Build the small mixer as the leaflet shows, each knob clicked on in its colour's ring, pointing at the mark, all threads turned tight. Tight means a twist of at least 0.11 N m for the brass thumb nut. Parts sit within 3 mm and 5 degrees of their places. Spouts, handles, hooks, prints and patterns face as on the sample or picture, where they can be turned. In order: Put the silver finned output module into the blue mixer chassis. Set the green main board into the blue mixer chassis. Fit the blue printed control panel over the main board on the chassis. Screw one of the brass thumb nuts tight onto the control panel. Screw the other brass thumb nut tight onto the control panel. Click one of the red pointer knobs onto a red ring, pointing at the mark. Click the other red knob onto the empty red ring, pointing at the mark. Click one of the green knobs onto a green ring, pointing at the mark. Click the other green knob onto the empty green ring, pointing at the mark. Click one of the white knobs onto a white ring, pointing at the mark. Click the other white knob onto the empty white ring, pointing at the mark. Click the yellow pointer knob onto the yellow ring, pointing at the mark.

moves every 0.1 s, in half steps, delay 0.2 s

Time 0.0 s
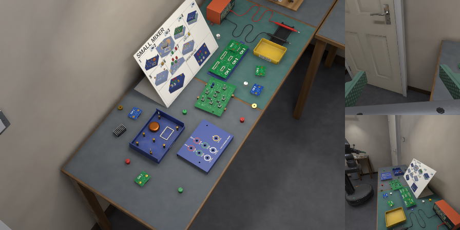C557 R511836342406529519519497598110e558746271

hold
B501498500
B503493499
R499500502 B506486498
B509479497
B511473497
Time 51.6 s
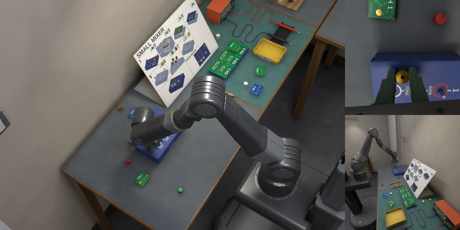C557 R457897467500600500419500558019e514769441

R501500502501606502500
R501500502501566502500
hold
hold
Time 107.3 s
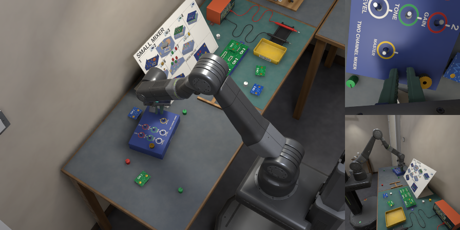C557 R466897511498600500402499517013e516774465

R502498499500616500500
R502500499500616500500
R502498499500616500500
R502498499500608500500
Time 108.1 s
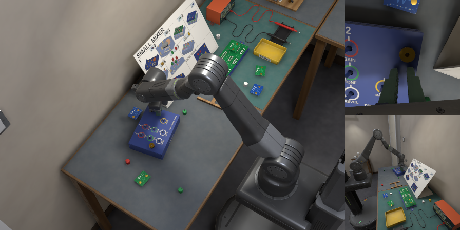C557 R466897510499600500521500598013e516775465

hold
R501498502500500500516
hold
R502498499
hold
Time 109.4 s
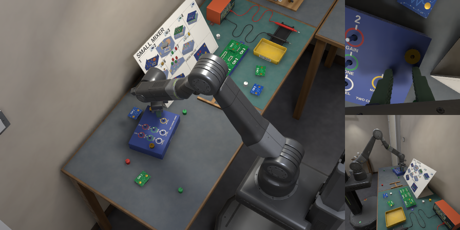C557 R466897510499600500497500600029e516775465

R502498499500384500500
R498498497500384503500
R498498497500384503500
R500498500501384502500
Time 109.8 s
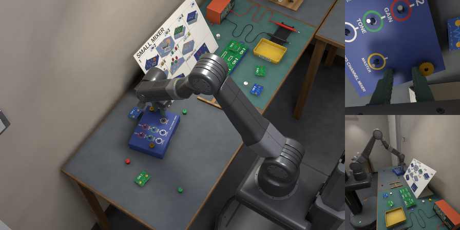C557 R466897511500600500415500553028e516775465

R497498500501382502500
R499498498501382502500
R502498499500384500500
R503498500500384500500
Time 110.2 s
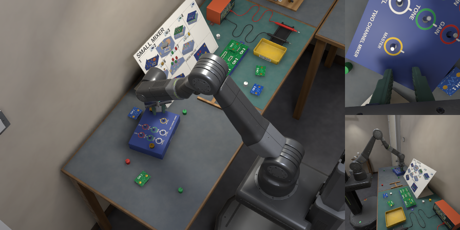C557 R466897511499600500405499468029e516775465

R503498500501384502500
R502498499501384502500
R502498499501384502500
R502500499501384502500
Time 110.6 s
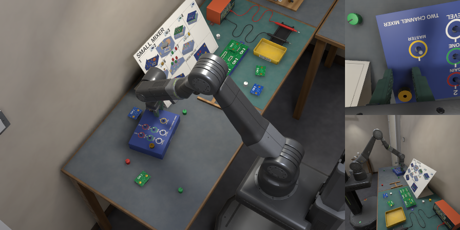C557 R466897511499600499465499406029e516775465

R502498499503384500500
R502498499502384499500
R502498499500384500500
R497500500500384503500
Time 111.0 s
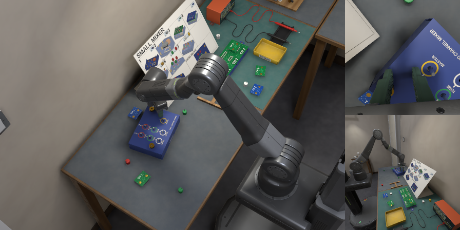C557 R466897511499600500550501413029e516775465

R497500500501384502500
R499498498501384502500
R498498497501384502500
R499498498501384502500
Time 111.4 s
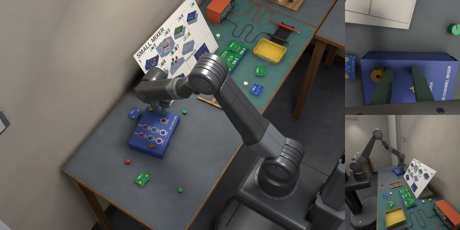C557 R466897511499600500599501483028e516775465

R502498499501392502484
R503498500500432500500
R503498500500476500500
R502500499
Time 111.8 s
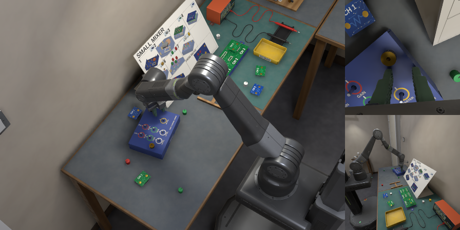C557 R466897510499600500577501563029e516775465

hold
hold
hold
hold
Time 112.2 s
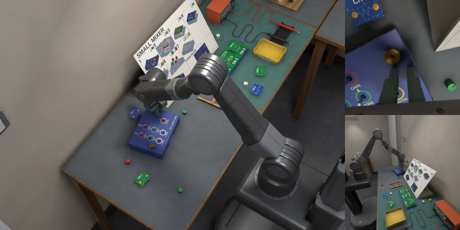C557 R466897510499600500570501571013e516775465

R502498499500548500500
R502498499500598500500
R502498499500614500500
R500498500500616500500
R500500500498616501500
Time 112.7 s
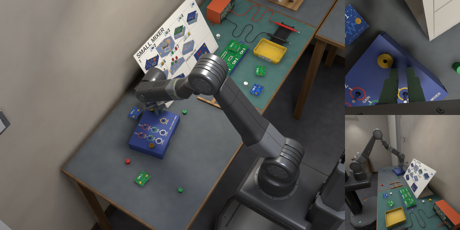C557 R466897510499600500595501532013e516775465

R503500500498616501500
R503498500499616498500
R502498499499616498500
R502500499499616498500
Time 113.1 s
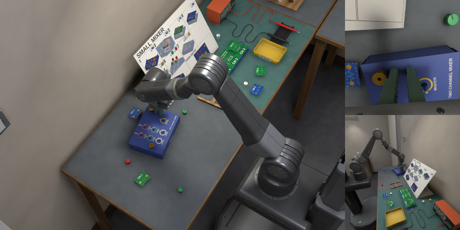C557 R466897511498600500585501447013e516775465

R502498499500616500500
R502498499500616500500
R502498499500616500500
R502500499499616498500
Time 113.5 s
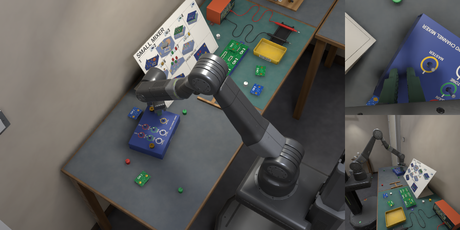C557 R466897511499600500513500401013e516775465

R502500499497616500500
R502498499500616500500
R503498500500616500500
R502498499500616500500
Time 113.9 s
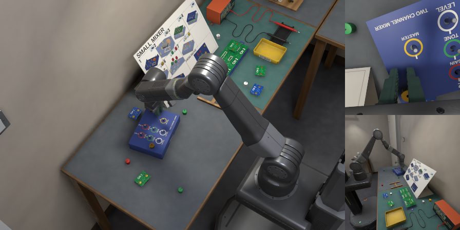C557 R466898511499600499432499427013e516775465

R500498500500616500500
R502498499500616500500
R502500499498616501500
R502500499498616501500
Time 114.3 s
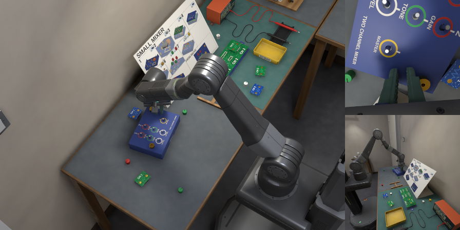C557 R466897511499600500400499506013e516775465

R502498499499616498500
R502498499499616498500
R500498500500616500500
R503498500500618500500
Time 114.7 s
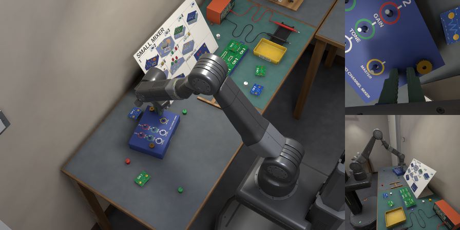C557 R466897510499600500441500581013e516775465

R502498499500608500500
R502500499500566500500
R502500499500524500500
hold
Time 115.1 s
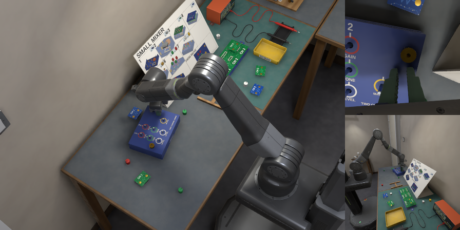C557 R466897510499600500517501598013e516775465

hold
R502498499500498500528
hold
hold
hold
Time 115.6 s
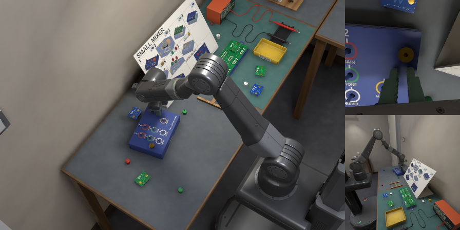C557 R466898510499600500522501598013e516775465

hold
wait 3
R500498500
R492498503
R483498508
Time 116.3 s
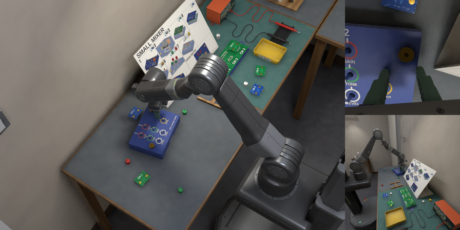C557 R466898510499600500522501598041e516775465

R479496512
R474496513502500499500
R476496511
R481496508
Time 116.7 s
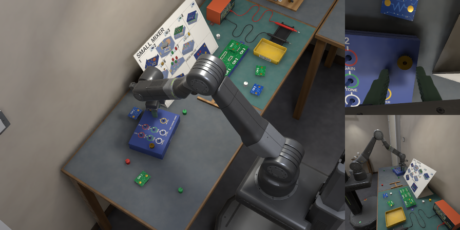C557 R462897512499600500522501598041e514777466

R491496505
hold
hold
R502498499500500500488
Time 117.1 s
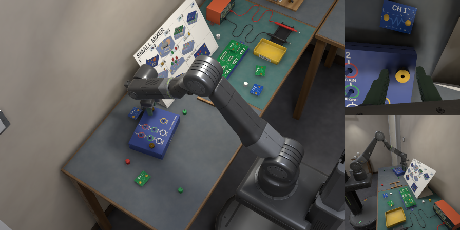C557 R458897514500600500522500598041e512779467

hold
hold
hold
R501500502500492500500
R501500502500452500500
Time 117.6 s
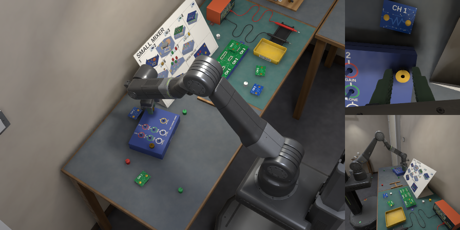C557 R458897514500600500522500598029e512779467

R503498500500408500500
R502498499500388500500
R502498499500384500500
R502498499498382501500
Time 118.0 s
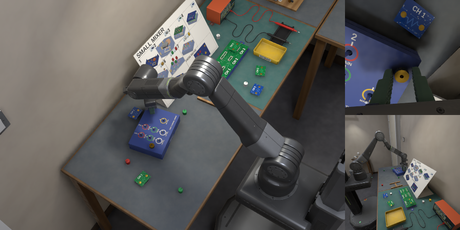C557 R458897514500600500475500597029e512779467

R502498499498382501500
R502498499500382500500
R502498499500382500500
R502498499500384500500
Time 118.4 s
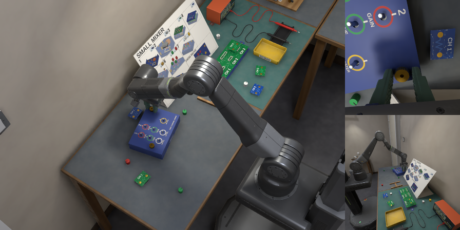C557 R458897514499600500409500542029e512779467

R503500500500384500500
R502500499500382500500
R502498499500382500500
R502498499500384500500
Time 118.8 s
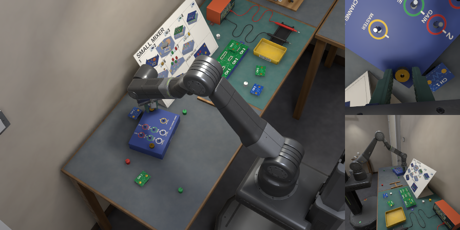C557 R458897514500600500410500456029e512779467

R503498500500384500500
R503500500500382500500
R502498499500382500500
R502498499500382500500
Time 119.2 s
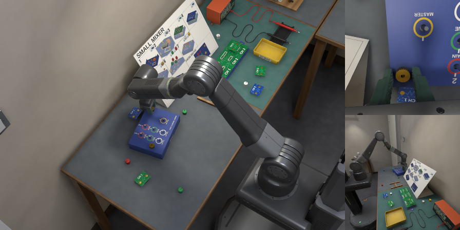C557 R458897514500600500478500402029e512779467

R500498500500382500500
R500498500500384500500
R502498499500384500500
R502498499500382500500
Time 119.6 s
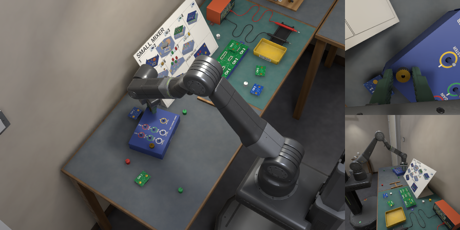C557 R458897514500600500562500422029e512779467

R502500499500390500484
R502500499500432500500
hold
hold
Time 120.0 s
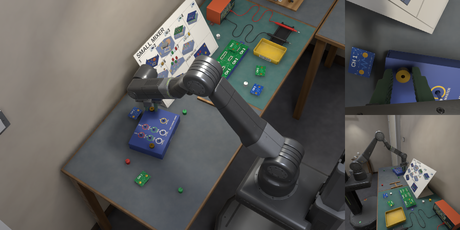C557 R458897514500600500600500492029e512779467

hold
hold
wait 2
R500498500500548500500
R500498500500598500500
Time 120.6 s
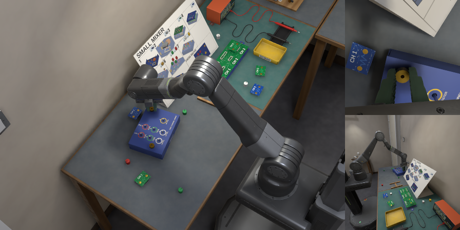C557 R458897514500600500600500495019e512779467

R500498500501616502500
R500498500501618502500
R500498500500618500500
R500498500500618500500
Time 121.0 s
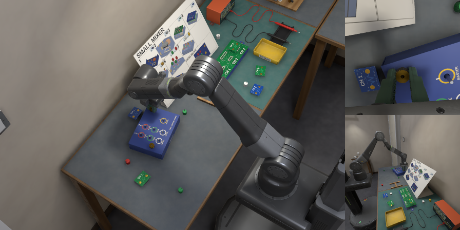C557 R458897514500600500574500433019e512779467

R500498500500618500500
R500498500500618500500
R500498500501618502500
R500498500501618502500
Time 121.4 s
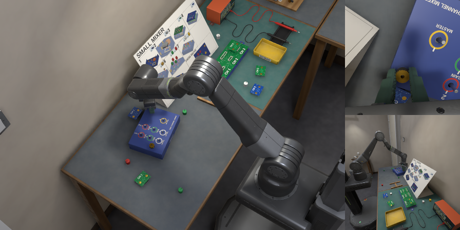C557 R458897514500600500495500400019e512779467

R500498500500618500500
R501498502500618500500
R501498502502618499500
R501498502502618499500
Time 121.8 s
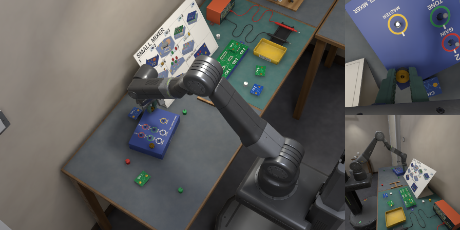C557 R458897514500600500419500441019e512779467

R501498502501618502500
R501498502501618502500
R501498502502618499500
R501498502502618499500
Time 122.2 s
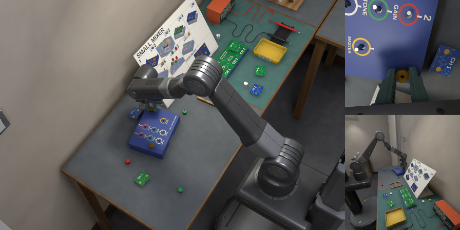C557 R458897514500600500403500525019e512779467

R501498502500618500500
R501498502501618502500
R501498502502616499500
R501498502502608499500
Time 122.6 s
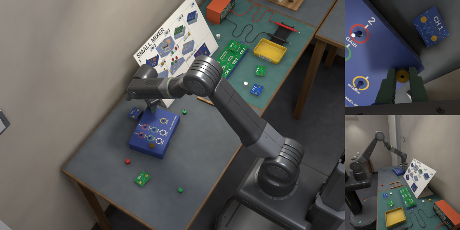C557 R458897514500600500459500591019e512779467

R501498502501568502500
R501498502501524502500
hold
hold
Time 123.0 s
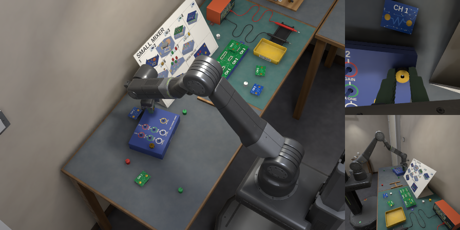C557 R458897514500600500519500598019e512779467

R503498500500500500510
hold
hold
hold
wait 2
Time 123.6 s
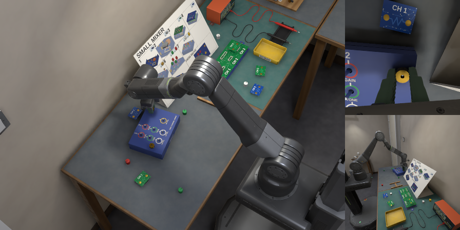C557 R458897514500600500521500598028e512779467

R502498499500490500500
R502498499500450500500
R500498500500408500500
R500498500501388502500
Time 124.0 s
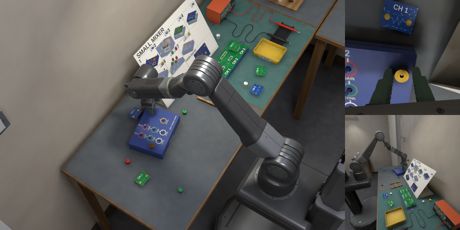C557 R458897514500600500513500599029e512779467

R502500499501382502500
R503498498500382500500
R502498499500384500500
R502498499500384500500
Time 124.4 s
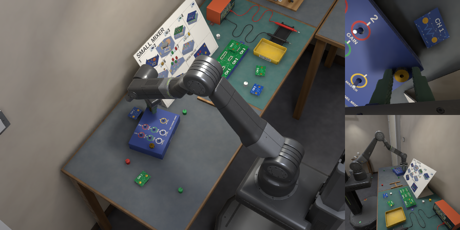C557 R458897514499600500444499583029e512779467

R503500500500382500500
R503500500500382500500
R502498499500384500500
R502498499500384500500
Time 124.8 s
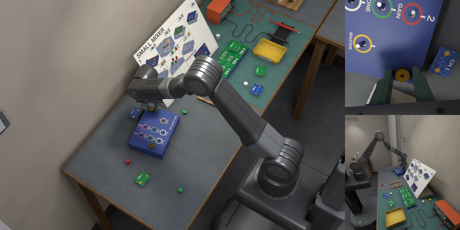C557 R458897514499600500400499497029e512779467

R502498499500384500500
R502498499500384500500
R502498499500382500500
R500498500500382500500
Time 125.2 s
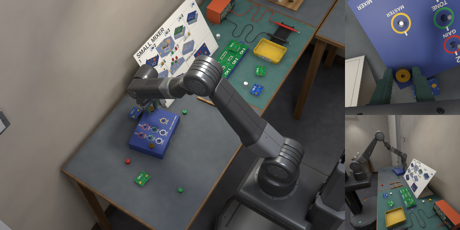C557 R458897514499600500438500421029e512779467

R500500500500384500500
R503500500500384500500
R503498500500382500500
R502498499500382500500
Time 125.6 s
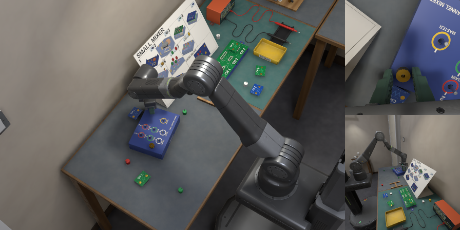C557 R458897514499600500511500401029e512779467

R502498499500384500500
R502498499500384500500
R502498499500392500484
R502498499501432502500
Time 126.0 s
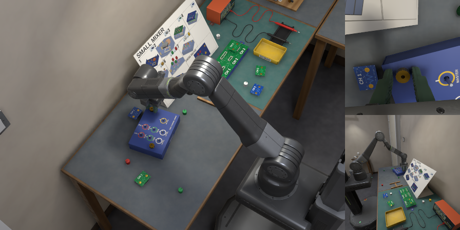C557 R458897514500600500590500456029e512779467

R502498499501476502500
R502498499500496500500
hold
hold
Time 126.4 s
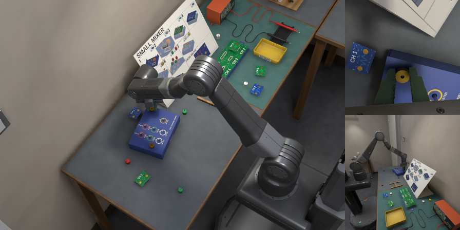C557 R458897514500600500600500496020e512779467

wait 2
R502500499500550500500
R502500499500600500500
R502498499500616500500
R500498500500616500500
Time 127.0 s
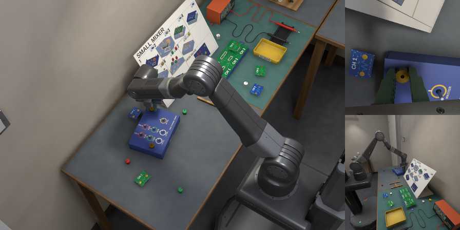C557 R458897514500600500596500470019e512779467

R500498500500616500500
R500498500500618500500
R500498500500618500500
R500498500500616500500
